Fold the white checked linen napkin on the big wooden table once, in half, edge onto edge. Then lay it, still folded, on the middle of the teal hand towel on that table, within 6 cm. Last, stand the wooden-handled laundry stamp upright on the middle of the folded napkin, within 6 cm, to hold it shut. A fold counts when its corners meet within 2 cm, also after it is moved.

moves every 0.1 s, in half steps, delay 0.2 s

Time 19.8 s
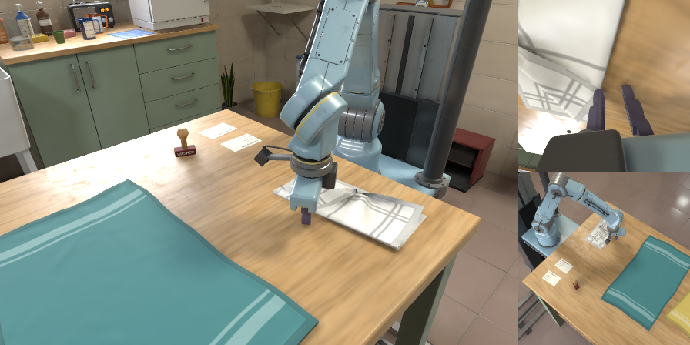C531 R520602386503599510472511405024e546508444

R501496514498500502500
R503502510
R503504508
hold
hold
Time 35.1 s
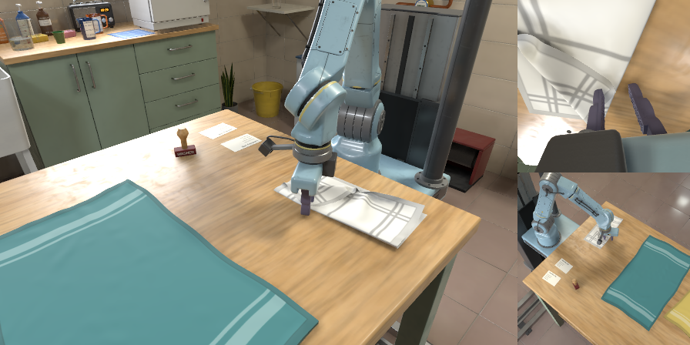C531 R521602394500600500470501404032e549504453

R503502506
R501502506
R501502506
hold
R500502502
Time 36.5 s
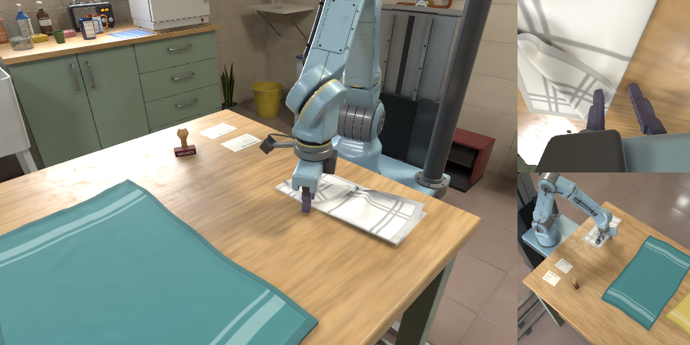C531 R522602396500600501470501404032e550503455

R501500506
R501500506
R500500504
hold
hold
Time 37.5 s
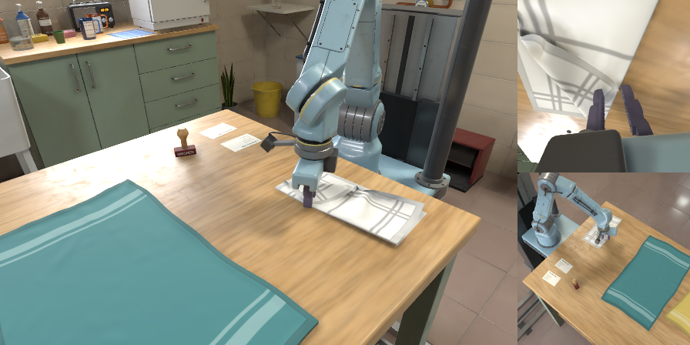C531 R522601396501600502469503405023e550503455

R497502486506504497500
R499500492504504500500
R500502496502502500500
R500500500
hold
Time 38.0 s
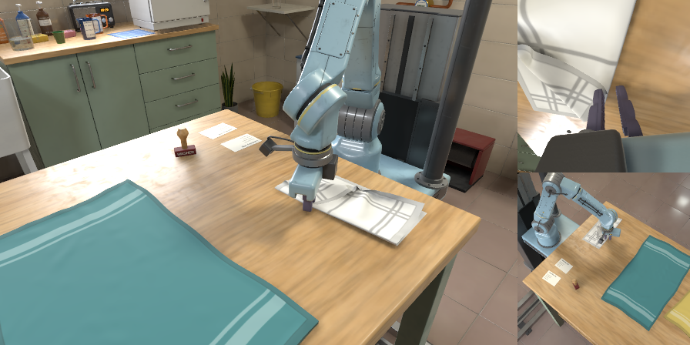C531 R521601393503600508465509407016e548505450

R500500500500500500495
hold
hold
hold
R500500500500500500497
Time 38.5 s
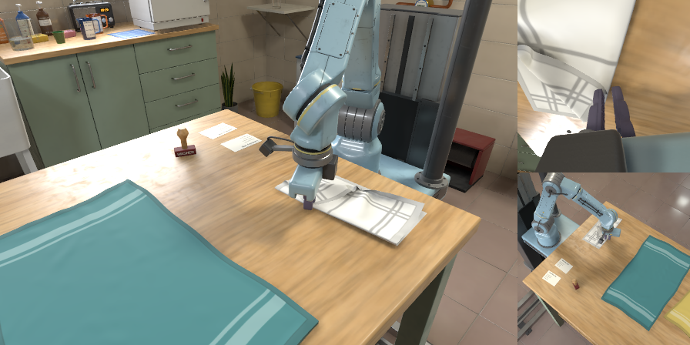C531 R521602393503600508465509407011e548506450

hold
hold
hold
R500500500500500500493
hold
hold
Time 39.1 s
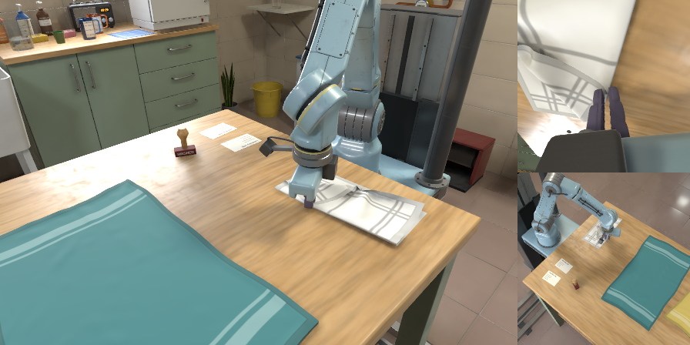C531 R521602393503600508465509407007e548506450

hold
hold
hold
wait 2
R500492502
R500486504
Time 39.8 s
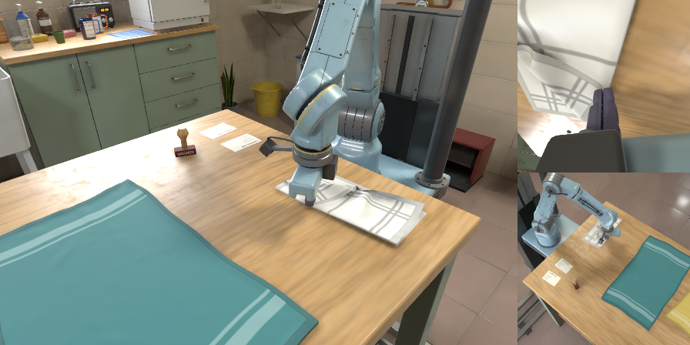C531 R521602393503600508465509407000e548506450

R503482508
R503484508
R503490506
hold
hold
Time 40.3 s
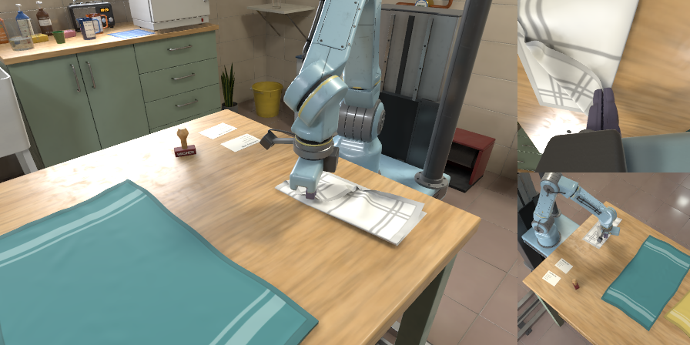C531 R522598394503600508465508407000e549504452

R501488516494494503500
R503476532486488503500
R506468546482486506500
R509472549480486506500
R509480557478482506500
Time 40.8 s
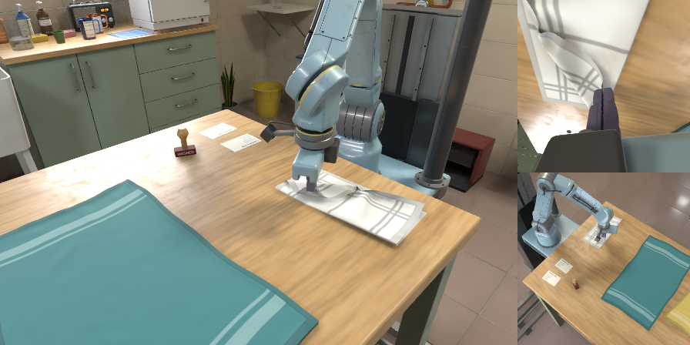C531 R522595398501600503470503405000e552502458

R508492560478480504500
R507502558478480504500
R509510555478480504500
R506514548484484503500
R506518540490488501500
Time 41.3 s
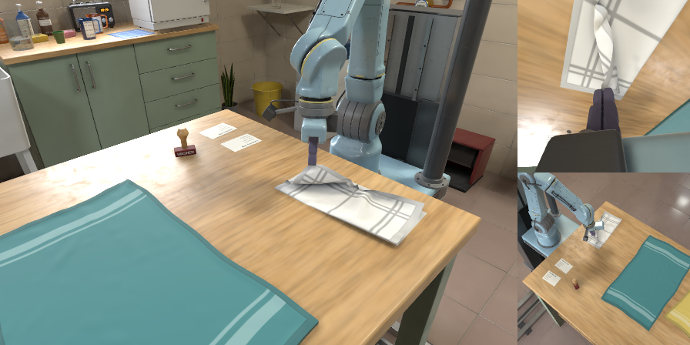C531 R525591413498598482487482402000e563497479

R505520536496492500500
R505520532500494500500
R505522528500494500500
R502520522
R501512514500498500500
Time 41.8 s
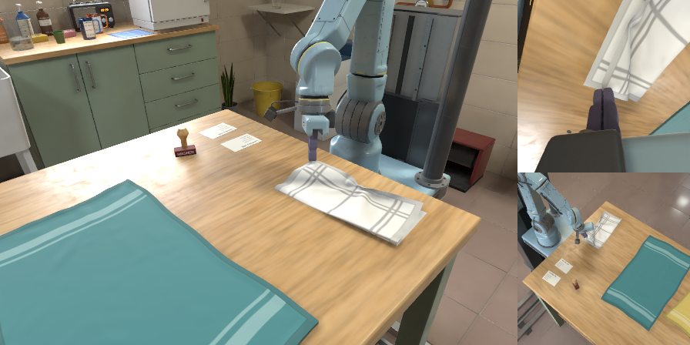C531 R526596424499596474498474404000e567497487

hold
hold
hold
R501504506514500499510
R501510512528500499513
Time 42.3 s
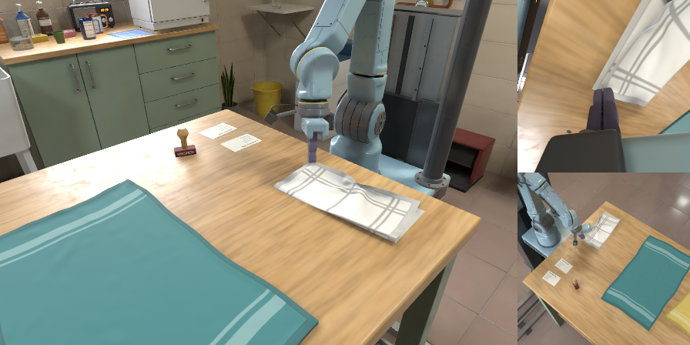C531 R527599427500596473500473404000e567497487

R500512516534500499500
R502508518534500499505
R500506522524500500500
R500502526514500501500
R500492522508502501500
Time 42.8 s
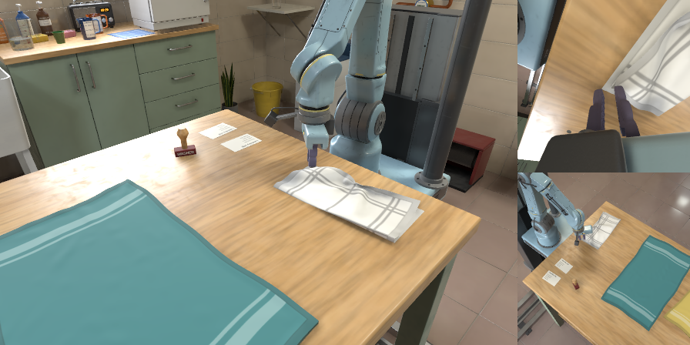C531 R527601431501600499500499400015e564497481

R499480512506502499503
R502464496502506500500
R502450480500510500503
R504454459498518500500
R505468443496526500500
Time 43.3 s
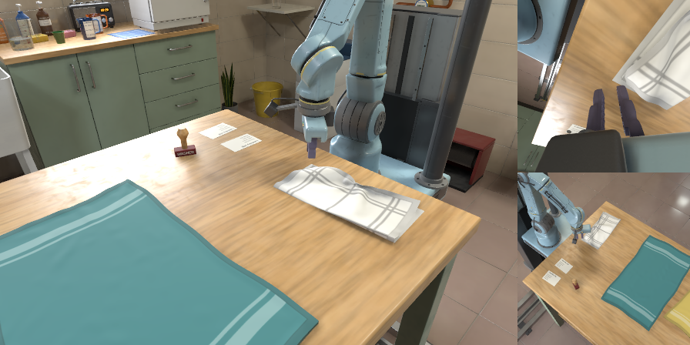C531 R527595434500600505496505400019e566497484

R507474427494532501500
R508476417494534501504
R508484417496534500500
R511492421498534500500
R511498427498534500500
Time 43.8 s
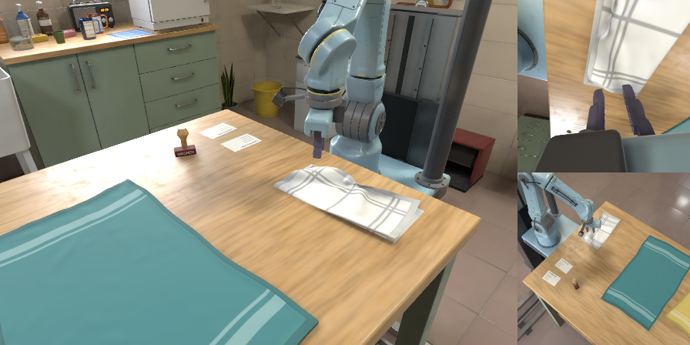C531 R529587416500600501469501405025e564497479

R511502427498534500503
R510504431500532498500
R510506439500528498500
R508504453498522500500
R505502469498514500500
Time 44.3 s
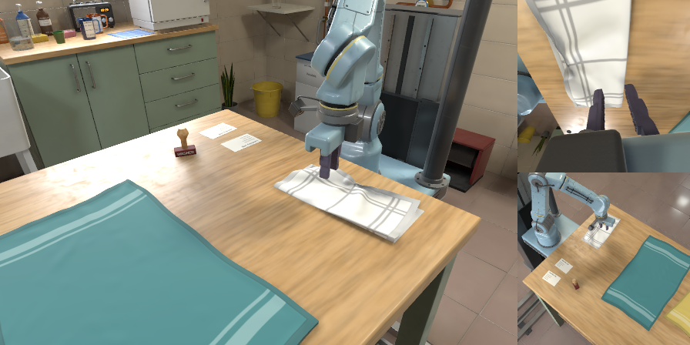C531 R532586396500600500441500419028e557500465

R503502486500508500500
R500502496
hold
hold
hold
B500494500
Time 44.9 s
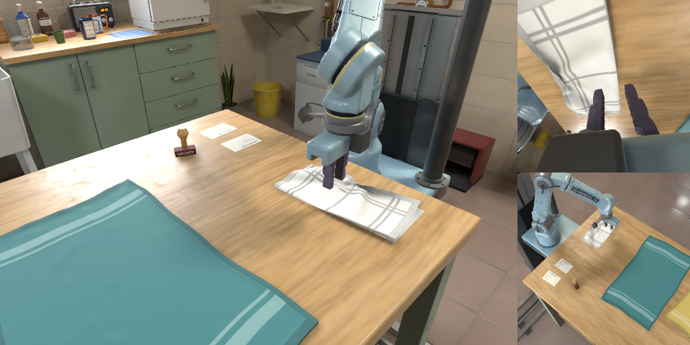C531 R533587390500600500433500425028e555501460

B500482500
B500469500
B499458500
B499451500
B500444500
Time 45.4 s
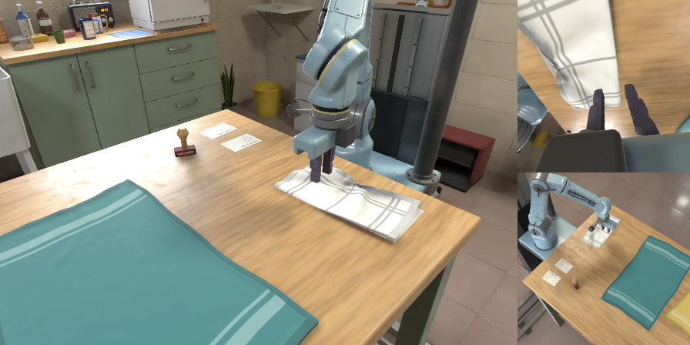C531 R526587397500600500433500425028e550501465

B500440500
B499439500
B499442500
B500446500
B500452499
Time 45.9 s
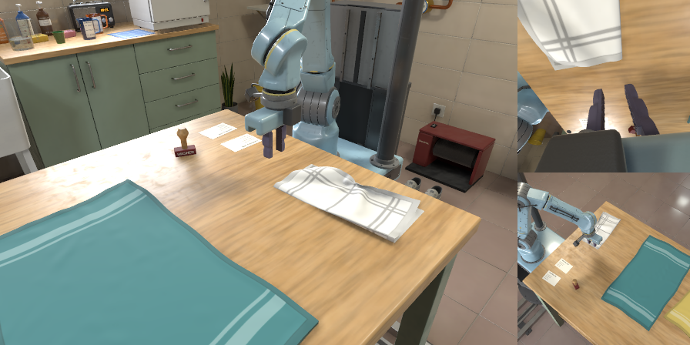C531 R505587421500600500433500425028e530501488

B500462500
B500474500
B499486500
hold
hold
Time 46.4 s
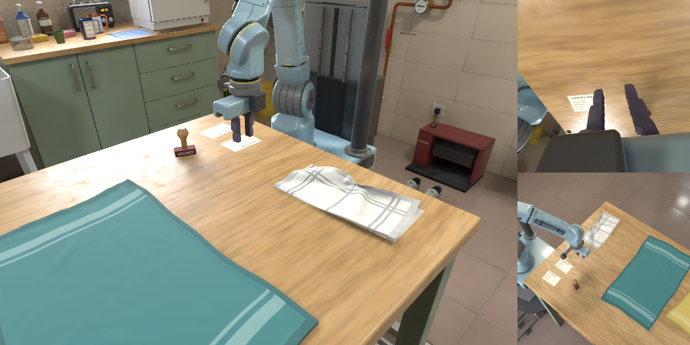C531 R490587437500600500433500425028e513501506

hold
hold
hold
R522500494493502507500
R547498486485504515500
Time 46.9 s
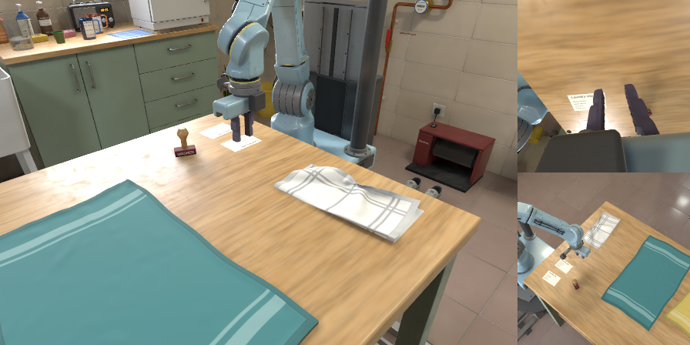C531 R491587437500600500433500425028e513501507

R568496480478506524500
R576498475474508527500
R584496476472508527500
R578496479474508525500
R574498479474510525500
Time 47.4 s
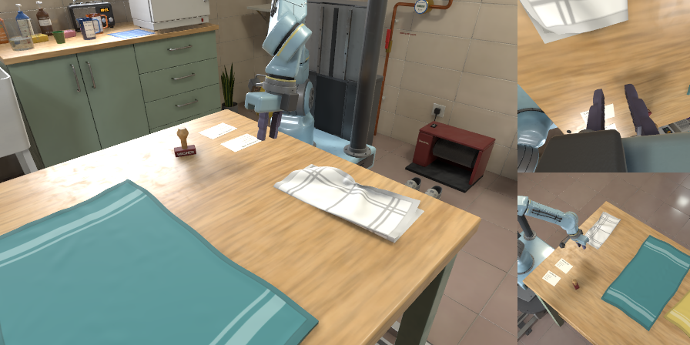C531 R506587432481597483432474431028e520499512

R571502481474508527500
R569506484475506528500
R567510486473506529500
R563516490471504533500
R558520495471502535500
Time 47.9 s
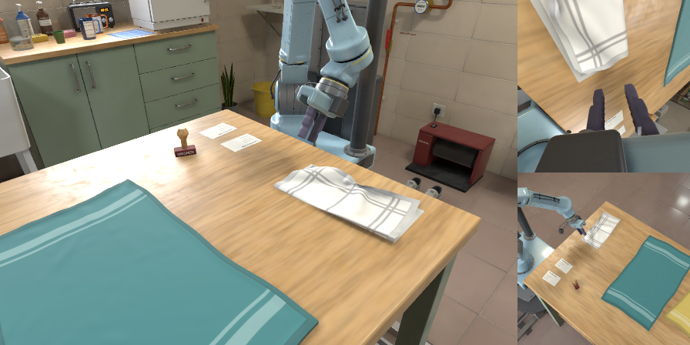C531 R525587427456581462439442446028e527499511

R544524496475500528500
R528528499480500520500
R516530500487500513500
R508532499493500511500
R504522500497500506500
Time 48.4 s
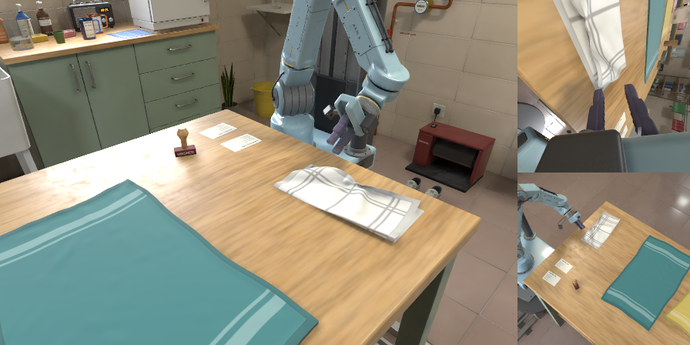C531 R538593426438557446457418463028e536504499

R500508500498500502500
hold
R500500500
hold
hold
R507508485
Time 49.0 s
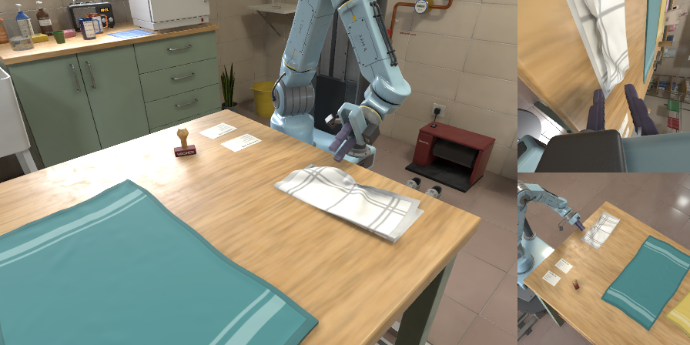C531 R538596426436553444460415465028e539506493

R511516469
R505516465
R495510472
R486504477
R482502482500500500496
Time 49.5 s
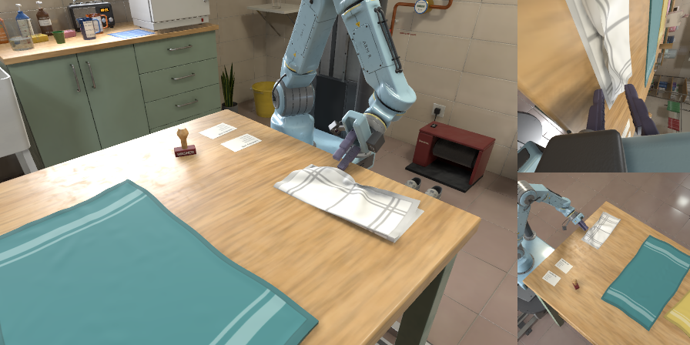C531 R540599420436553445460415465028e541509488

R479500490
R479500494500500500497
R480500500
R480500504500500500496
R482500506
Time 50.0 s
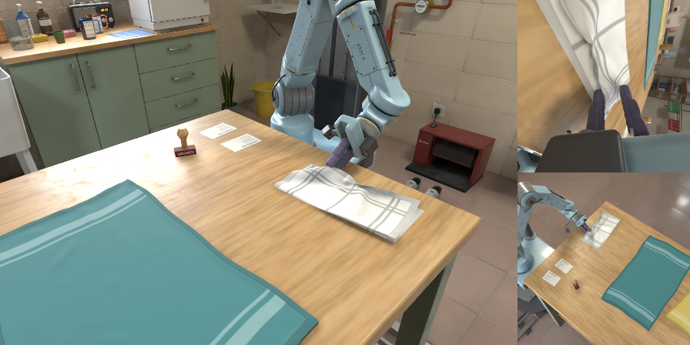C531 R534599417436553445460415465021e539509486

R483500508500500500496
R483500510
R485500511
R491500507
hold
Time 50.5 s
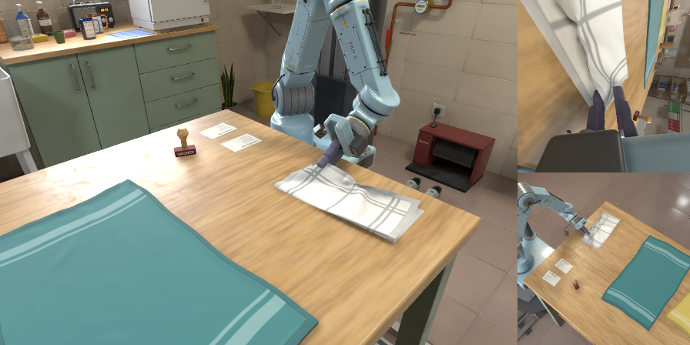C531 R530600419436553445460415465013e537508488

hold
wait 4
R502500498
hold
R500500500
hold
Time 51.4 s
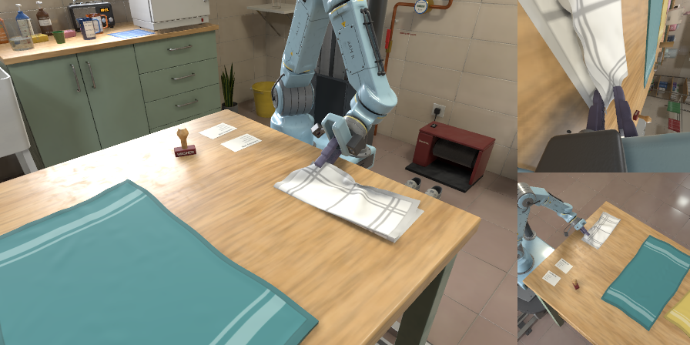C531 R529600419436553445460415465013e536508489

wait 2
R495500507500500500503
R489500515500500500497
R488500519
R490500519500500500495
R492500521
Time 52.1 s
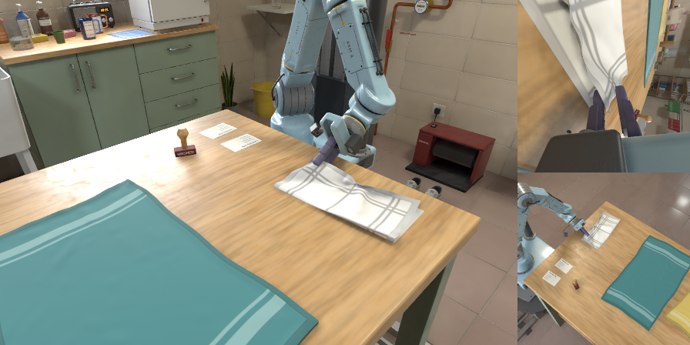C531 R528600421436553445460415465016e536507490

R492500523
R494500523
R494498523500500500504
R498498526
R505494530500500500505
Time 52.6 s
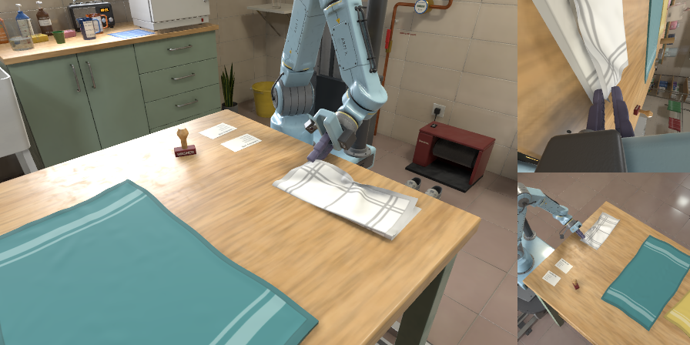C531 R525600427436553445460415465011e535505493

R520490522
R535486509500500500503
R553486483
R569484459
R575490443500504500500
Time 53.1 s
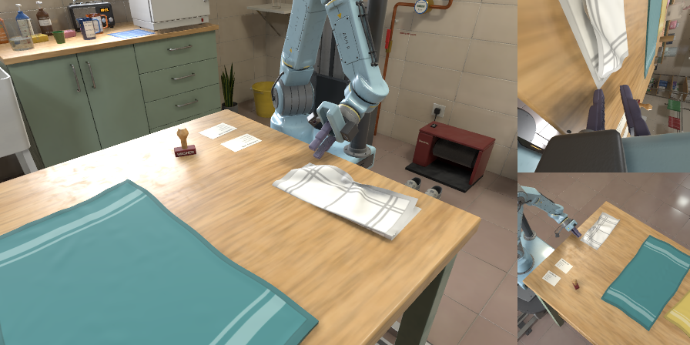C531 R529597432436553444460415465023e536504498

R574496437500506500500
R578500430500508500500
R578500430500508500500
R578502428500508500500
R572502433500508500500
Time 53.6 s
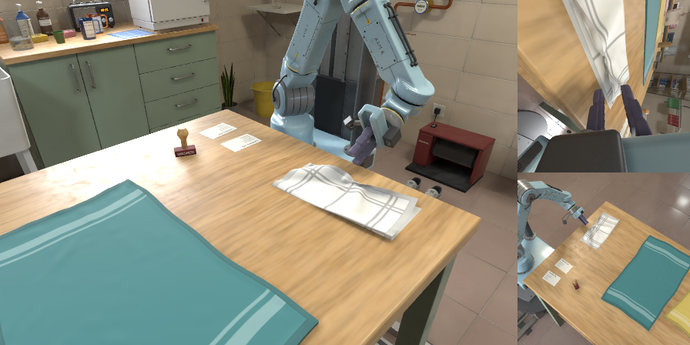C531 R549595418434553447459415467023e545510486

R563504442498508500500
R552504451498506500500
R540506456
R532510461
R523514468
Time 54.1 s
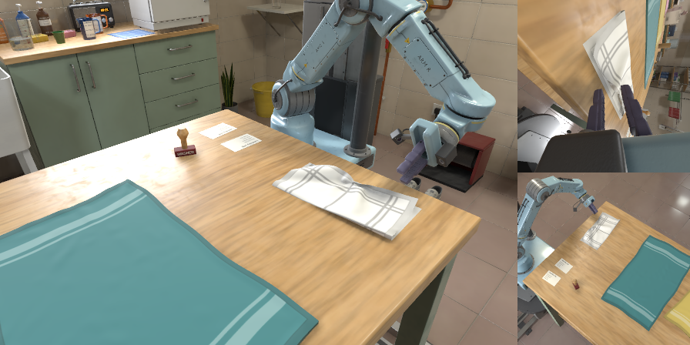C531 R568596401430553453456415470023e558523473

R518514474500500500500
R509508485
hold
hold
R498500502500488500500
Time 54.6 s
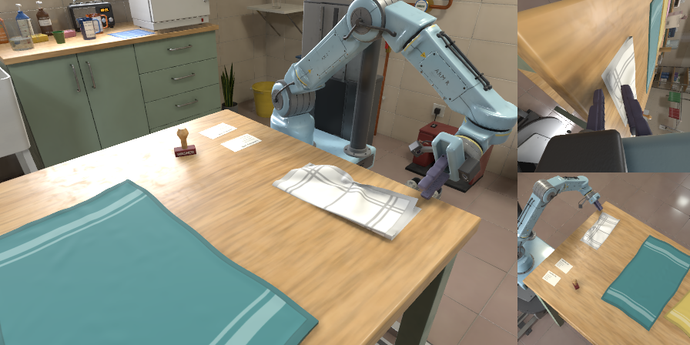C531 R574599393429553453456415470023e563530467

R494500501502476498497
R492500501502462498500
R492500501502452498500e446458521
R492498505502446498500e438456524
R490500505504444496500e439458530
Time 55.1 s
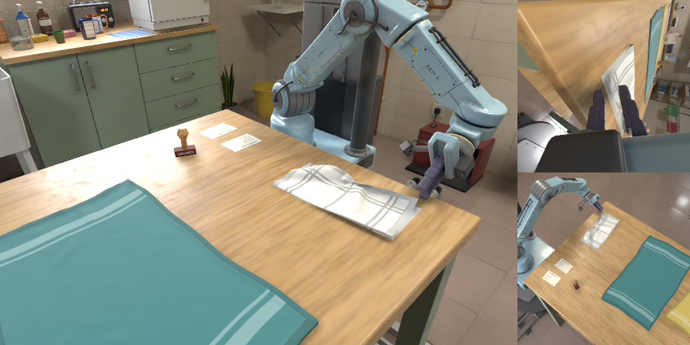C531 R573599392439554442461416462020e558526470

R492500505504446496500e442464529
R494500505502450498497
R496500504502464498500
R496500504502478498500
R498500502502488500500
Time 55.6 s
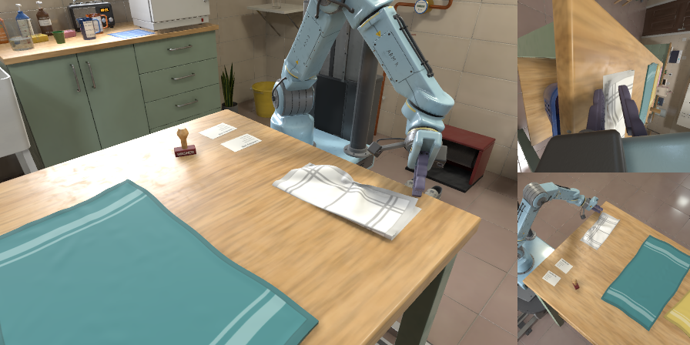C531 R571599394475556421483417446017e542516477

hold
hold
hold
R497502492
R495504484
R494502480
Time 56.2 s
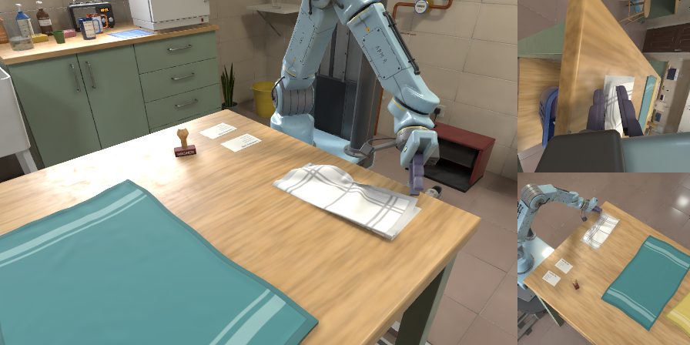C531 R571599394484557420489418444017e539514478

R494500482500500500497
R497502484
R497502486
R499500492
hold
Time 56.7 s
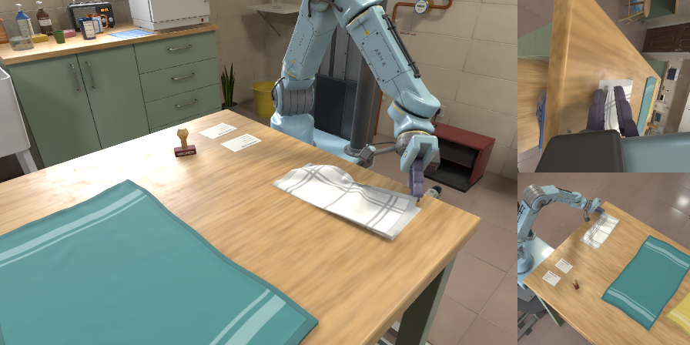C531 R569599390484558420489418443014e539515476

R500500500
R500500500500500500494
hold
hold
hold
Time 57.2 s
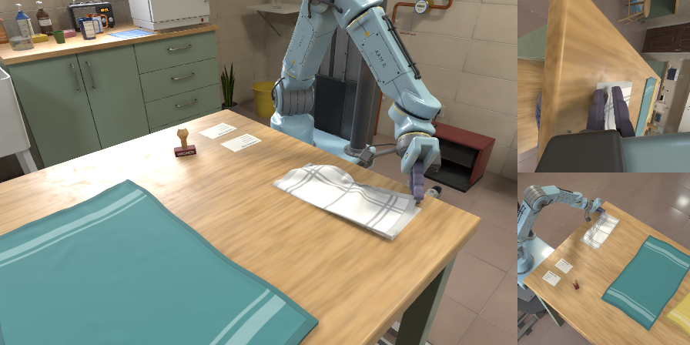C531 R569599389484558420489418443007e538516475

R500500500498500500494
hold
hold
hold
hold
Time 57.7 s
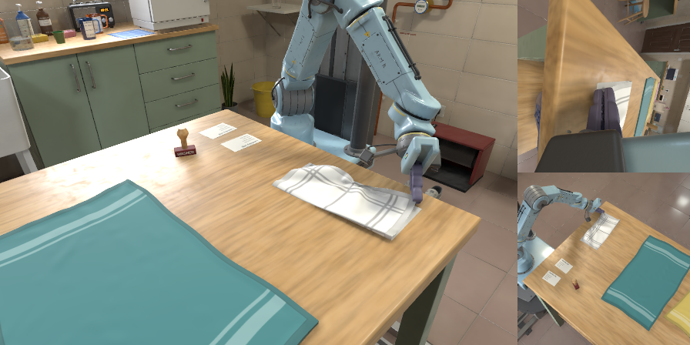C531 R569599389484557419489418444001e539516475

hold
R500498500500500502500
R498494498500500516500
R498488498499500534500
R498484498498500546500
R496482498497500551500
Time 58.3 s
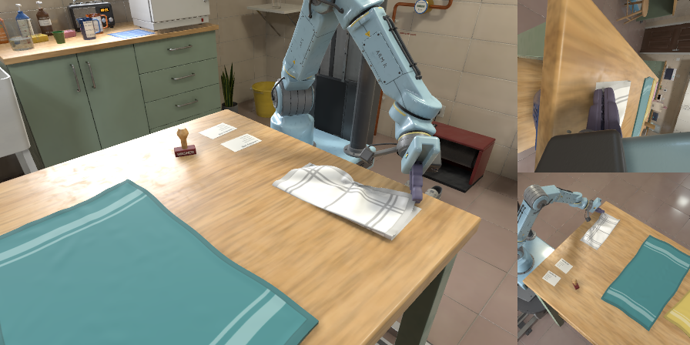C531 R569599388481556419493417444001e540516475

R496486496497498551500
R496488496497498551500
R496488498495500551500
R496488498495500551500
R498490498496500547500
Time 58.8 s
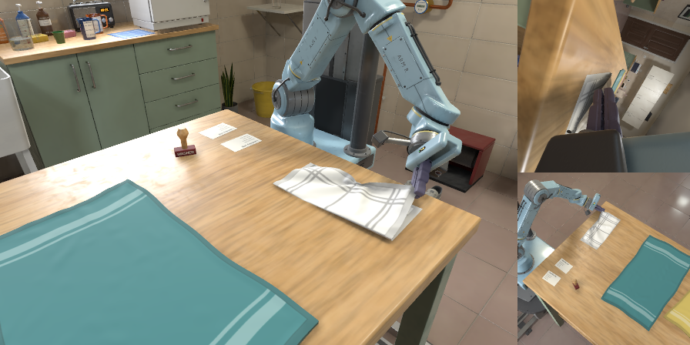C531 R568595388459540418531422446001e551519475

R498490498498500540500
R500494500498500526500
hold
hold
R500502500
